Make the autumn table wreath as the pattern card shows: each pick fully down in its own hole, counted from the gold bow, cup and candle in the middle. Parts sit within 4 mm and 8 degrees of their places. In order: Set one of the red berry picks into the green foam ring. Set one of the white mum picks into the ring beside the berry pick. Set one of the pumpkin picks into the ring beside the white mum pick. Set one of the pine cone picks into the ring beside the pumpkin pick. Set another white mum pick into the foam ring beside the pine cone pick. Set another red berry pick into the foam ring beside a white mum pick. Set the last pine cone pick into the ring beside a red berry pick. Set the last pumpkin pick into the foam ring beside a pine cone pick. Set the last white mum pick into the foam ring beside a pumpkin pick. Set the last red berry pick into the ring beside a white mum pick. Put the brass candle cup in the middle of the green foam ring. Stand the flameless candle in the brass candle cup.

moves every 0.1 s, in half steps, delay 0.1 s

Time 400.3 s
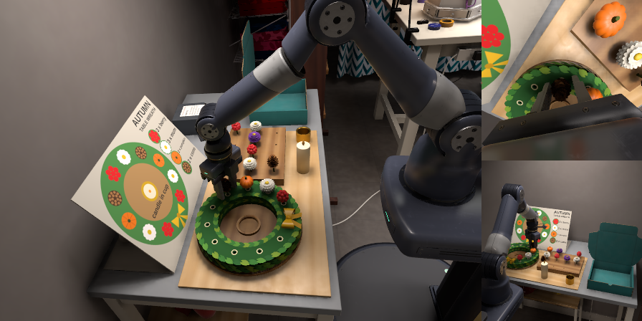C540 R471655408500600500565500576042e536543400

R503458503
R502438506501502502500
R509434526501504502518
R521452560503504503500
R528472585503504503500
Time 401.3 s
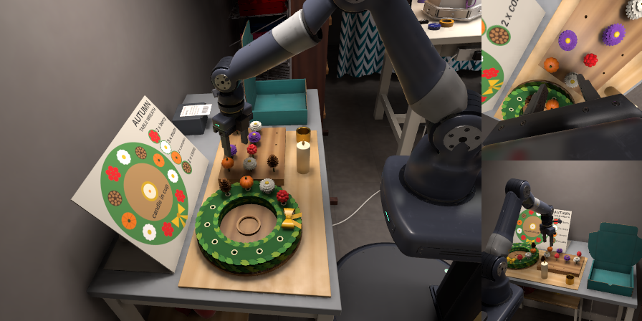C540 R482639440495600504569501572060e549533413

R530498594505504503500
R530500594503504503500
R530500594503504503500
R531500596505504503500
R529502590505504503500
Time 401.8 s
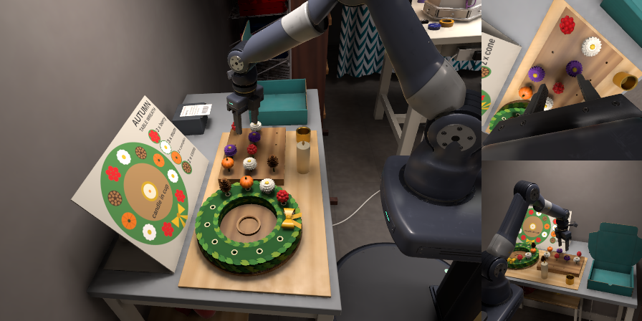C540 R490639466493599507572500569060e553535424

R527506581504504502500
R523508569503504503500
R519512554503504503500
R512514537
R507514518503500500500
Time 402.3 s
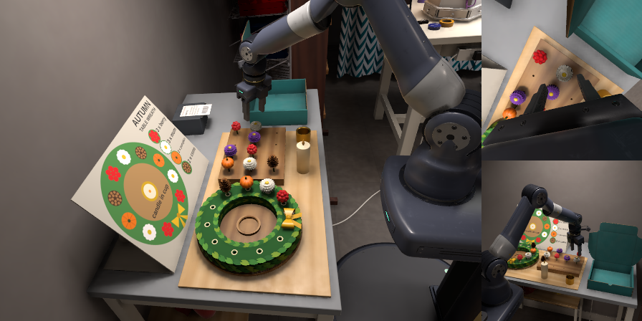C540 R495642483491599510574501567060e554538432

R504512505
hold
hold
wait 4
R500498497
hold
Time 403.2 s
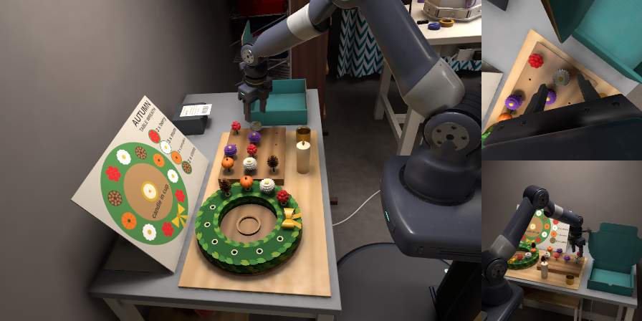C540 R495644484491599510574500567060e554539433

hold
hold
R501512502
R501526502
R501540502
R500546500
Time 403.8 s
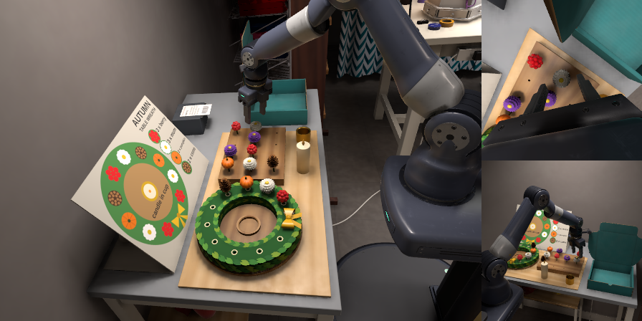C540 R495648484491599510574500567060e552541434

R500542500
R502534499500500500492
R503522500
R502512499
hold
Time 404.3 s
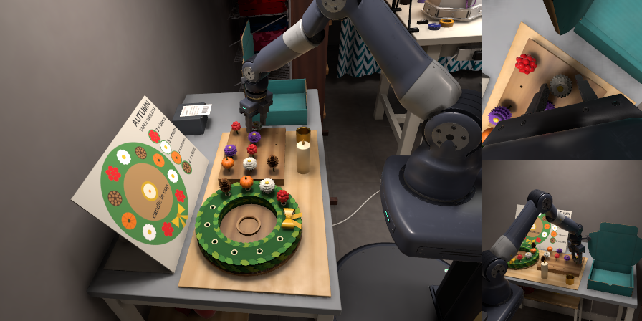C540 R495658484491599510574500567052e549545437

hold
R503498500500500500477
hold
hold
hold
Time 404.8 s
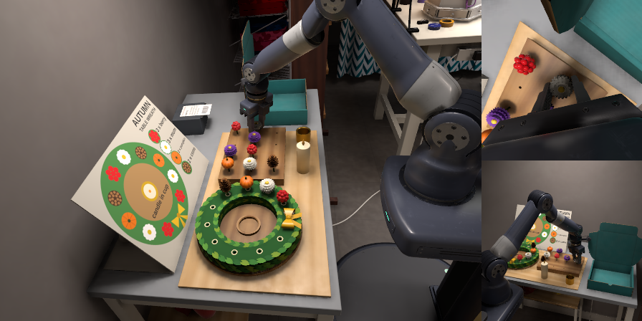C540 R495658484491599510574500567039e549545437

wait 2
R502484499
R502464499
R500436497500494500500
R497418490500488500500
R486416467500484500500
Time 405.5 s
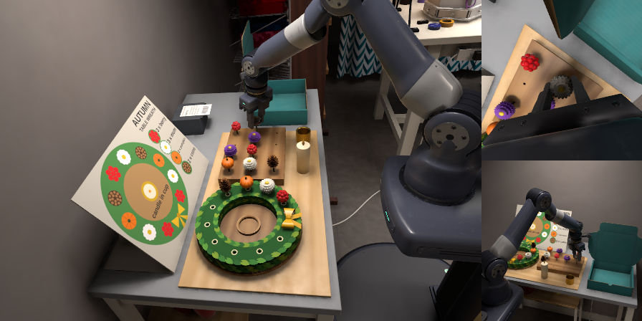C540 R495648484491599510572500569039e553539433

R476428439500480500500
R469450417500478500500
R465470407500478500500
R463486401500476500500
R462492399498476501500
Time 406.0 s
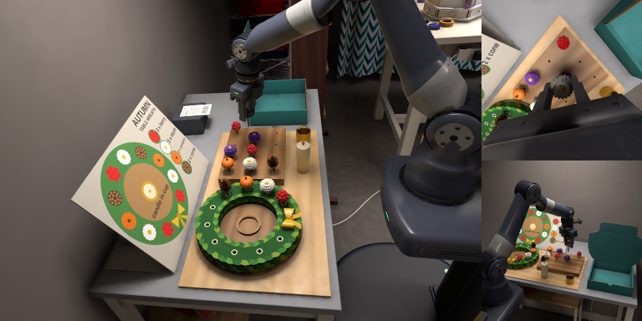C540 R487634464489599509557499582039e555532420

R463498401497478500500
R463498401498478501500
R463498398500478500500
R463498401500478500500
R462500399498478501500
